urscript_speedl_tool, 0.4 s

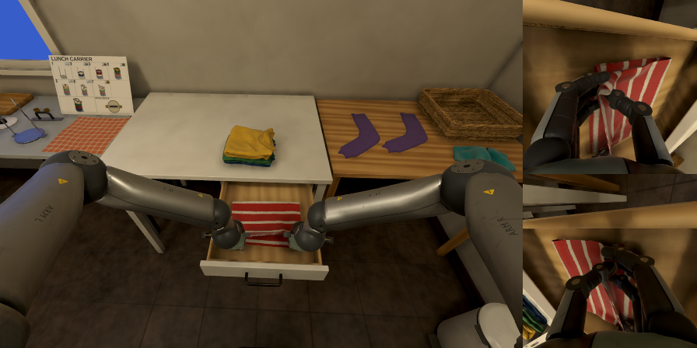R 128 758 400, 1 88 47, -7 47 -88, 0, tips 0 -2 145, 23 -3 143, 0 15 148, -23 0 145. L -87 760 407, 2 88 47, 4 -47 88, 0, tips 0 -3 143, 23 -9 145, 0 -20 148, -23 -14 145. Base. Head 2 47. Camera 1508, 0 73 68, 100 0 0

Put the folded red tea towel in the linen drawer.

speedl(in_tool([0.000, 0.020, 0.001, 0.03, 0.00, 0.00]), a=5) # right
rq_move(255) # right
set_thumb([0.000, 0.000, 0.000]) # right
set_index([0.000, 0.000, 0.000]) # right
set_middle([0.000, 0.000, 0.000]) # right
set_ring([0.000, 0.000, 0.000]) # right
speedl(in_tool([-0.002, -0.022, 0.000, -0.05, 0.00, 0.02]), a=5) # left
rq_move(254) # left
set_thumb([0.000, 0.000, 0.000]) # left
set_index([0.000, 0.000, 0.000]) # left
set_middle([0.000, 0.000, 0.000]) # left
set_ring([0.000, 0.000, 0.000]) # left
set_base([0.000, 0.000, 0.000])
set_head([0.00, 0.00])
